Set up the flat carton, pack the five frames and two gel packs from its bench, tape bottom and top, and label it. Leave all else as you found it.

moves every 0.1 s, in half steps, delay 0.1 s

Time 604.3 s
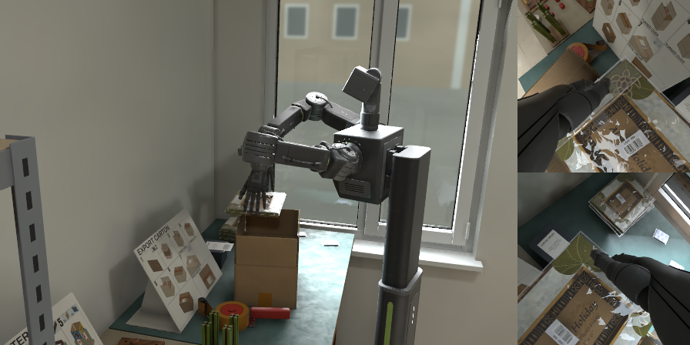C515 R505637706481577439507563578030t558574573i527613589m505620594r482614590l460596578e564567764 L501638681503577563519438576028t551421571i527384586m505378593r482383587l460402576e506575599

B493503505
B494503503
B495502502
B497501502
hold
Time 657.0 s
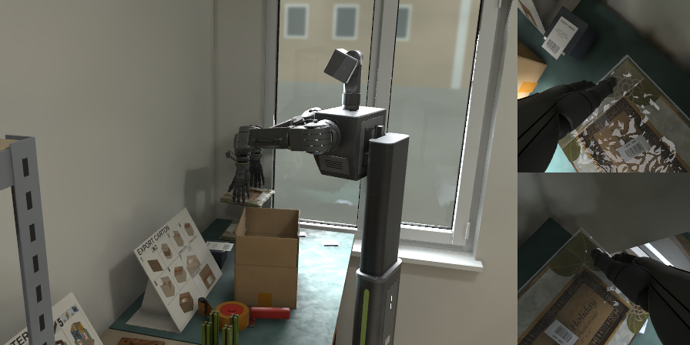C515 R496666817481578440524563574031t558574573i528613589m505620594r482614590l461595578e568589809 L487666792519578560523437574030t558426573i528387589m505379594r482386590l461405578e497592713

Lr501511507
Rm499500500 Li499511508
R498484470r500492505 L506484488
R498468448496498502500 L508466466
R498444418i498486510 L508442436r500511508
R498424390496496502500 L508424410504498498500
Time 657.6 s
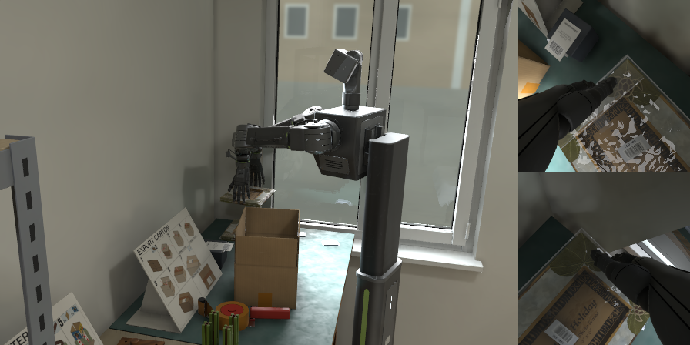C515 R496663813481578440524563574031t558574573i527613589m504620594r482614590l461595578e570585810 L487663787519578560523437574030t558426573i528387589m505379594r482386589l461405578e492588708

R497410372496494502500 L508410390504496498500
R497404364r501492506 L509404382504496498500
R497406362496494500500i499485510 L509404378504496498500
R497410360496494500500 L509410378504496498500e464420382
R497424358494494500500 L507422374504494498500e473424378
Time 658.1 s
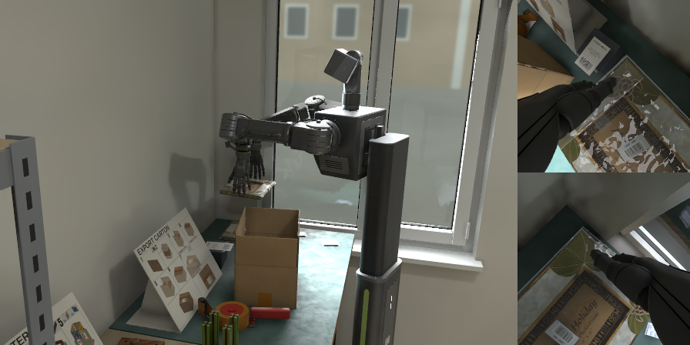C515 R495646790482578440522563575031t558574573i527613589m504621594r482614589l461595578e570573810 L488646764517578561522437575031t558426573i527387589m505379594r482386589l461404578e480574685

R497438352494494500500r501492506 L507438370i499512509e481436372
R497456346494494500500i498485510 L509456362504494498500r501512509e487460364
R497472338496492502500 L509474356e495478360
R497486334496492502500 L509486352504494498500i500512508
R499492332i498484510r501492507 L509492352i500512508
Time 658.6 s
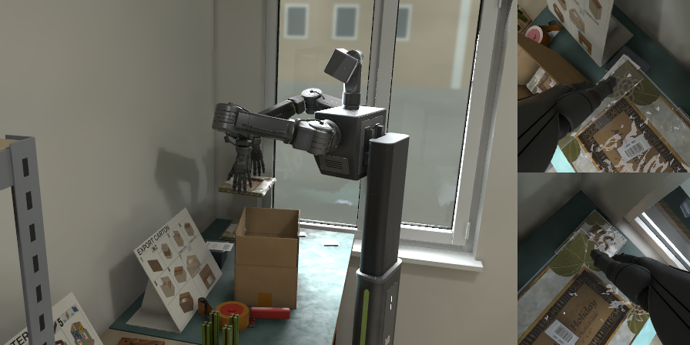C515 R495637763485578439519563576031t558574573i527613589m504621594r482614589l461595578e563566803 L488638737515578561519437575030t558426573i527387589m505379594r482386590l461404578e478565658

R499496332494494500500e436494428 L509496352502494498500
R499498334494492500500 L509498352502494498500
R499498348 L511498368504494498500r501512508
R501498372494494502500 L512498392
R504498408 L510498430
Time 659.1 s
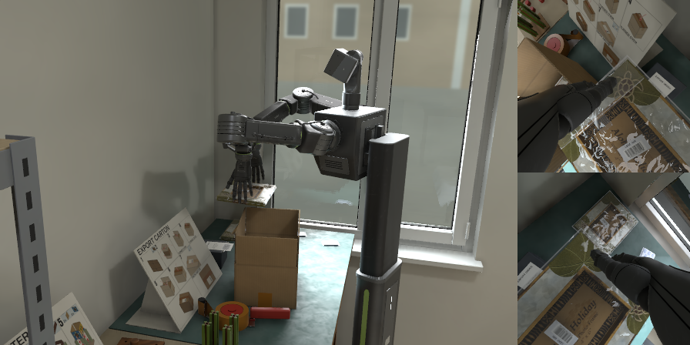C515 R494637735487578439516562576031t558574573i527613589m504620594r482614590l461595578e552564789 L489637708513577562516437576030t558426573i527387589m505379594r482386590l461404578e486569628

L510498466502498498500
Rr501492505 Lr501512508
hold
Rr501491505
hold
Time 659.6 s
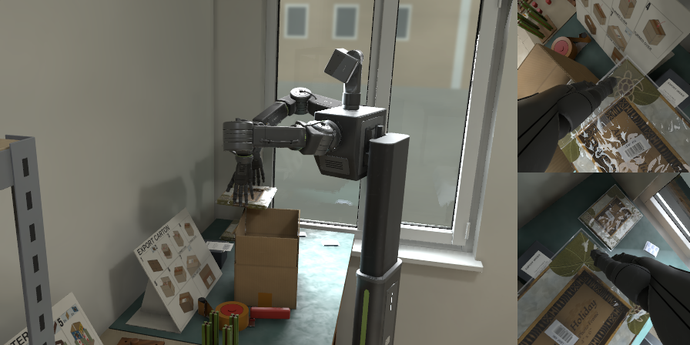C515 R495637730488578438515563576031t558574573i527613589m504620594r482613590l461595578e550564786 L489637703513578561515437577030t558426573i527387589m505379594r482386590l461404578e488571622

Li499513508
R502498486r501492506
B498501501
B497502501
Rr501492507 B495502502
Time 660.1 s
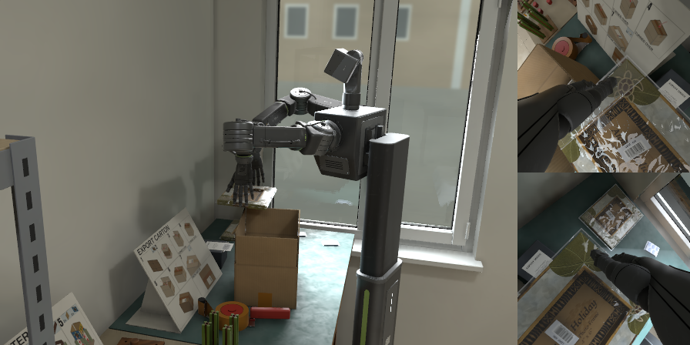C515 R495637728488578438515563576031t558574573i527613589m504621594r482614589l461595578e550564785 L490637702513578561514438577030t558426573i527388589m505379594r482387590l461404578e489571621

L506498508506500500500 B494502502
Li500512508 B493503503
B492504503
Lr501512507 B491504503
B491504503
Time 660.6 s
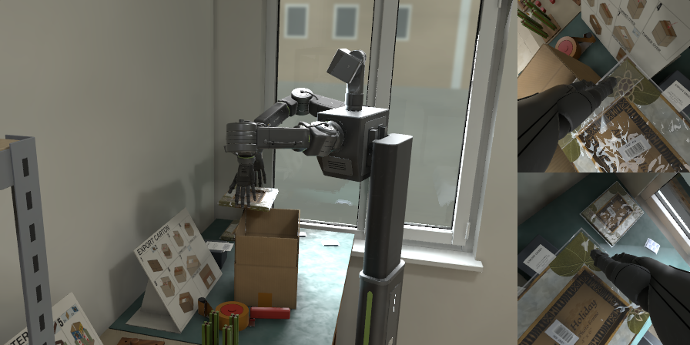C515 R497637724488578438514563576031t558574573i527613589m504621594r482614590l461595578e551564781 L492637697512578562514437577030t558426573i528387589m505379594r482386590l461404578e492571617

Ri498483510r501491507 B491504504
B490504504
Li499512509r501512509 B490504504
Rr501491506 B491504503
Rr501491506 Li499513509 B493504503
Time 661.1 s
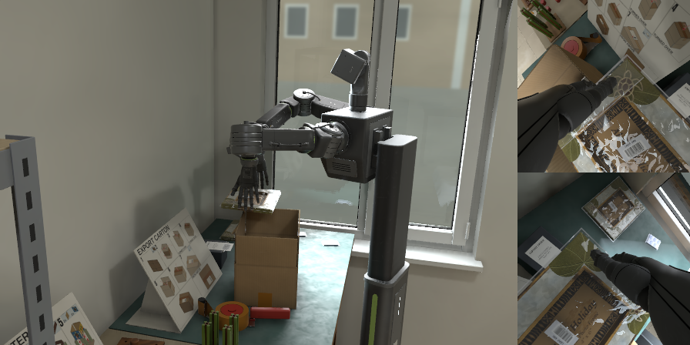C515 R499637717489578438513563577030t558574573i527612589m504620594r482613590l461595578e553564776 L495637691511578562513437577031t558426573i528387588m505379594r482386589l461404578e496571611

B494503503
B494503502
Ri499484511 B495502502
Li499514509
hold
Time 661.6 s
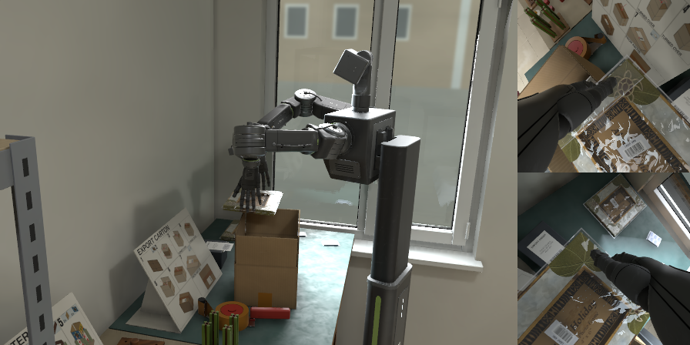C515 R501637714490578438513563577031t558574573i528613589m504620594r482614590l461595578e553565773 L496637687511578562512437577030t558426573i527387589m505379594r482386590l461404578e498571607

Rr501491506 Lr501513509 B499501500
Ri498483511 B498501501
B497501501
B495502502
Li499513509 B493503502
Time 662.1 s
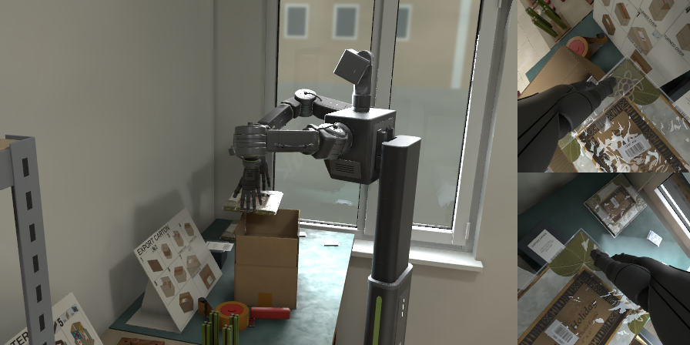C515 R501637713490578438513563577031t558574573i528613589m504621594r482614589l461595578e554564772 L497638686511578562512437577030t558426573i527387589m505379594r482387590l461404578e499571606

B492504503
Rr501491507 B492504503
B492504504
Li499514510 B491504504
B490504504
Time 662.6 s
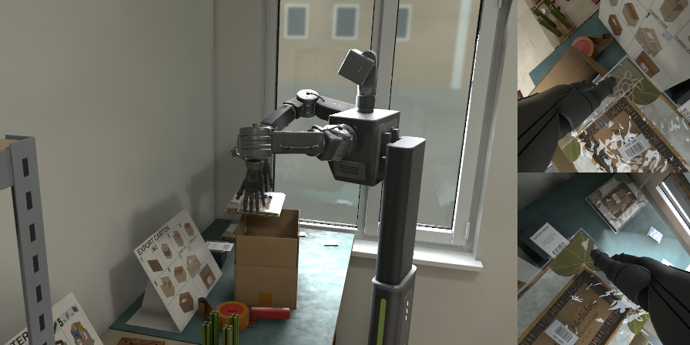C515 R503637707491578438511563577031t558574573i528613589m504621594r482614590l461595578e555564767 L499638680510578562511437577030t558426573i527387589m505379594r482386590l461404578e502571600

Ri497482510r500490507 B490504503
B491504503
B492504503
Li499514509 B493504503
B493503503
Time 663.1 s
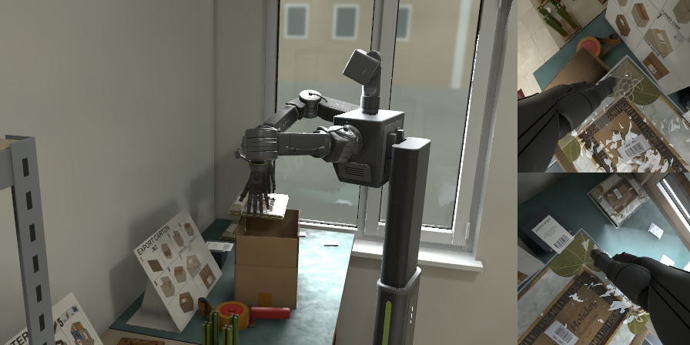C515 R506637702491578438511563577030t558574573i527612589m504620594r481613590l461595578e557564762 L502637675509578562510437577030t558426573i527387589m505379594r482386590l461404578e506571595

B494502502
Ri499483511 Li499514509 B496502502
Rr502491507
B499500500
Lr500513509 B499500500
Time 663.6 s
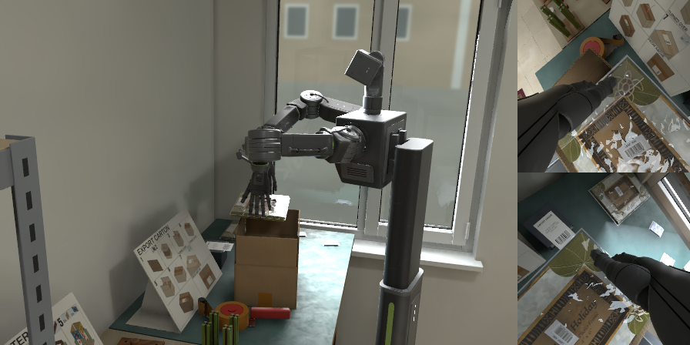C515 R507637699492578438510563577031t558574573i527613589m504620594r482614590l461595578e558565760 L503637672508578562510437577030t558426573i527387589m505379594r482386590l461404578e508571592

Li499514509 B498501501
B496502502
Lr501513508 B495502502
B494503502
B492504503
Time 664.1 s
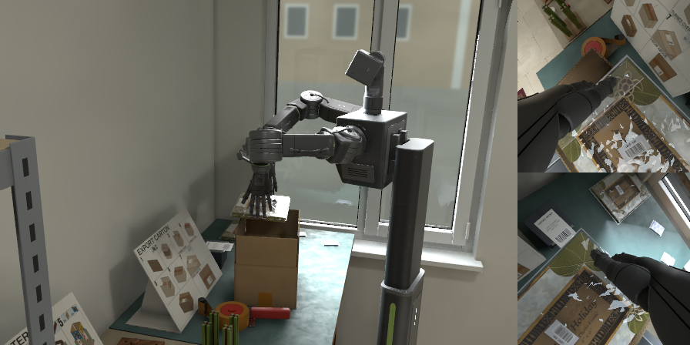C515 R508637697492578438510563577031t558574573i528613589m504621594r482614590l461595578e558564758 L505637670508578562509437577030t558426573i527388589m505379594r482387590l461404578e510571590

Lr501512508 B491504503
B491504503
B491504504
Ri498482512 B491504504
Li500514509 B491504504
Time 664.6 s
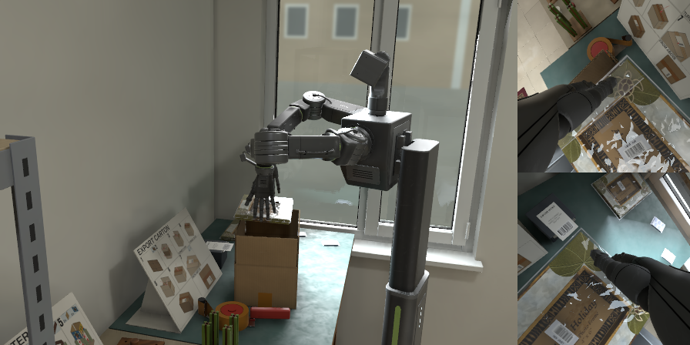C515 R511637691493578438509563577031t558574573i528613589m504621594r482614590l461595578e560564753 L508637664507578562508437577030t558426573i527388589m505379594r482387590l461404578e514571584

Lr501512508 B491504503
B491504503
Rr500490507 B492503503
B494503503
Lr501511508 B495502502
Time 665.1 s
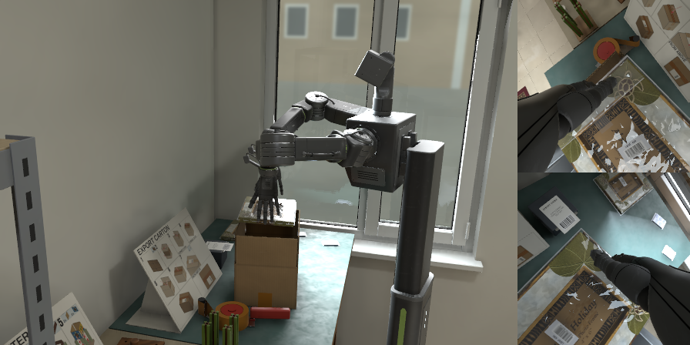C515 R513637686494578438508563578031t558574573i527613589m504620594r482614590l461595578e562564748 L510637659507578562507437578030t558426573i527388589m505379594r482387590l461404578e517571579

Ri498482511 B497502501
B498501501
Rr501490506
Ri498482510 Li499514509 B497501501
Rr501491506 Lr501512509 B495502502
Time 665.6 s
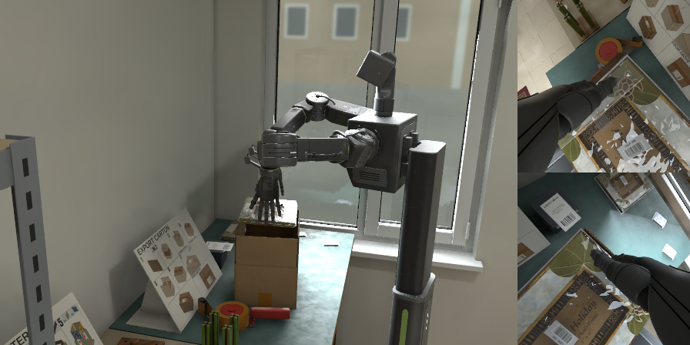C515 R513637685494578438508563577030t558574573i527612590m504620594r482613590l461595578e563564747 L511638658506578562507437578031t558426573i528387589m505379594r482386589l461404578e518571578

B495502502
Ri498483510 Lr501513509
hold
Ri498483510r501492506
hold
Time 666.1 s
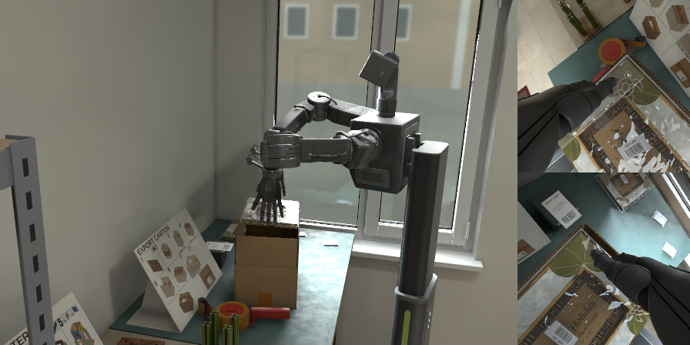C515 R515637683494578438507563578030t558574573i527612589m504620594r482613590l461595578e563564746 L512637656506578562507437578030t558426573i527387589m505379594r482386590l461404578e519571576

Ri498484510 Li499515510
hold
hold
hold
hold
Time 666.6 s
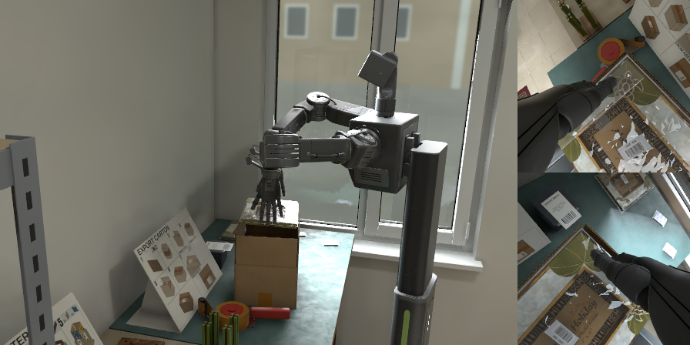C515 R515637683494578438507563578031t558574573i527613589m504620594r482614590l461595578e563564746 L512637656506578562507437578030t558426573i527387589m505379594r482386590l461404578e520571576

hold
R504510488r501491507 L504510510
R504524486 L506524508r500513508
R506546484 L506546506
R504564486i498483511e488556494 L506562506
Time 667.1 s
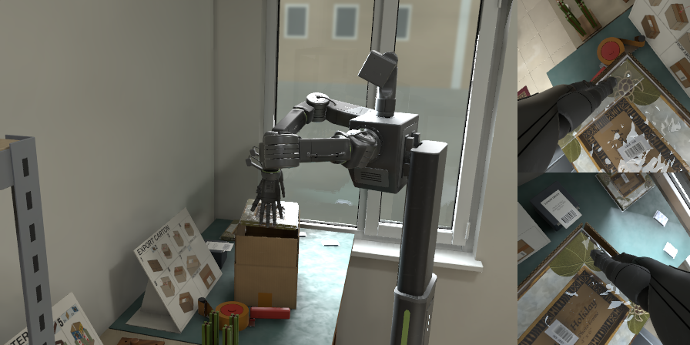C515 R515640683494578438507563578031t558574573i527613589m504621594r482614590l461595578e563566745 L512641656506578562507437578030t558426573i527388589m505379594r482387590l461404578e519572576

R504576488e490570498 L506574508
R504582490e492580500 L506582510r501512508
R504584490 L506584512i499514509
R504584490i499482511r502491507e496586494 L506584510e482538522
R504584488e500590494 L506582510e486546520
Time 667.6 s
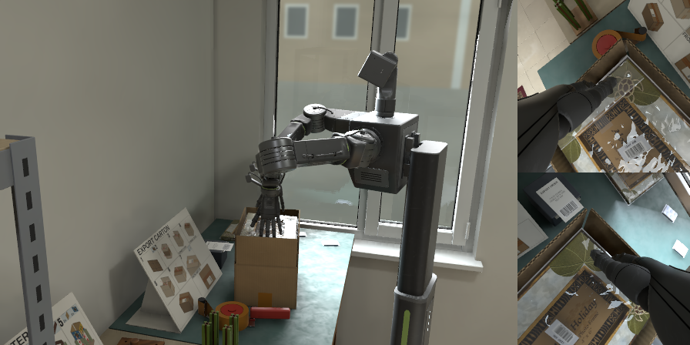C515 R514656683494578437507563577031t558574573i527613589m504621594r482614590l461595578e561579745 L512656656506578562507437578030t558426573i527388589m505379594r482387590l461404578e516577580

R504582486e504594494 L506580510e490552518
R504580488r501490507e508594492 L506578510e488546520
R504578488e512592490 L506576510e486540524
R504582488e516598486 L506578512r501511508e484536530
R504586488i497483511e522604482 L506584512e484536534
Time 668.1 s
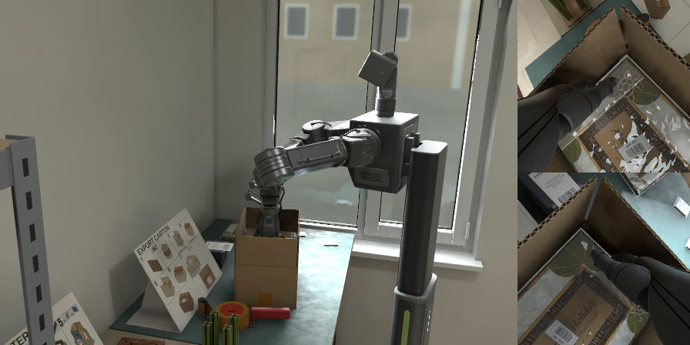C515 R514671683494578437507563577030t558574573i528612589m504620594r483614590l461595578e563596744 L512672656506578562507437578030t558426573i527388589m505379594r482387590l461404578e514586583

R504592488e526608476 L506590512
R504596488r500490507e530606470 L506592512
R506588488e530596468 L504584512
R506572488e526580468 L504570512r501511507
R506552488e520556474 L504550512i500514509
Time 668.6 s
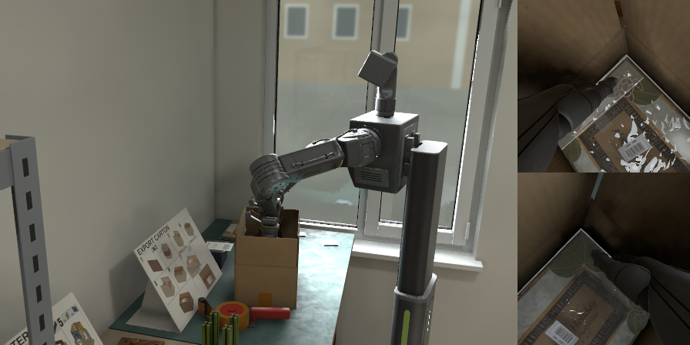C515 R514688683495578437507563577030t558574573i527612589m504620594r482613590l461595578e568614740 L512689656506578562507437578030t558426573i527388589m505379594r482387590l461404578e512593590

R504536488r501491506 L506534512e500528514
R504520488 L506518512
hold
Ri499484510
Rr501492506
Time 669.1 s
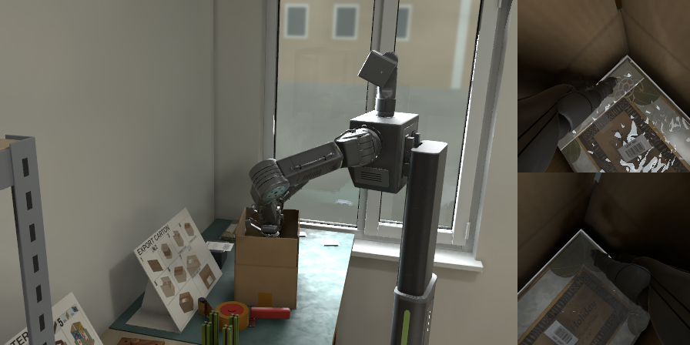C515 R515693683494578437507563577030t558574573i527612590m504620594r482613590l461595578e570618738 L512694655506578562507437578030t558426573i528388589m505379594r482387590l461404578e512596591

Li499513509r501510507
hold
Ri499487509m500502498r501495504l500502499 L504498512i499510508m500498497r500507506l500498498
R504498492i499488508m500503498r501496503l500502498 L504498508i499510507r500506505
R504498498i499489508r501496503 L502498502i500510507m500498498r500506505
R504498504i499489508r500497503 L502498496i500510507r500506505
R504498508 L504498492i500508506r500505504
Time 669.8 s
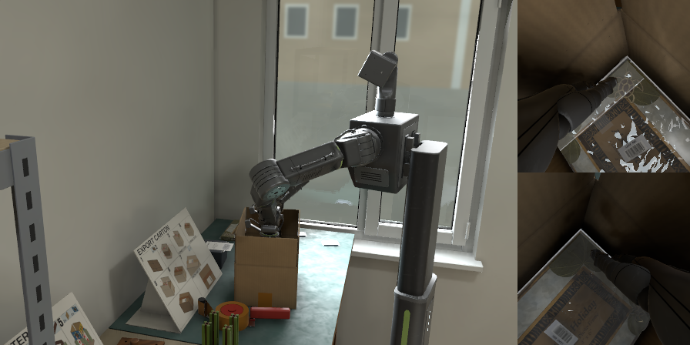C515 R515693683494577437507563577032t558574573i528612590m504624592r482613590l461597576e570618739 L512694655506578563507437577031t558426573i527389590m505377592r482387591l461403576e512596591

Ri499491506r500498502 Li500507505r500504503
Ri499493505r500499500 L504498498i500505503r500502501
Ri499495503r500501499 Li500503502r500501500
Ri500496502r500504496 Li500502501m499498498r500499499
Ri500497501r500504496 Li501501501r500498499
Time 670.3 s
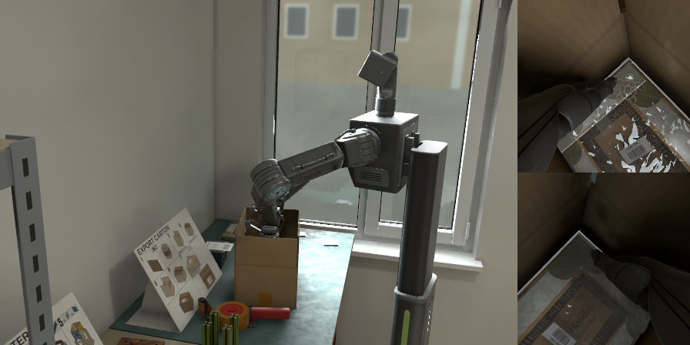C515 R515693684494577436507564576031t558574573i527609592m504624592r482613591l461597576e570618740 L512694654506577564507436577030t558426573i527390591m505378593r482388591l461403576e513596589

Ri500499501r500503497 Li501500500r500498498
Ri500500501 Lm500498498r500498498
Ri500501500 Li501500500r500498498
Ri500501499 L504498500i500499500m500498498r500497498
Ri500501498 L504498502i500499499m499498498
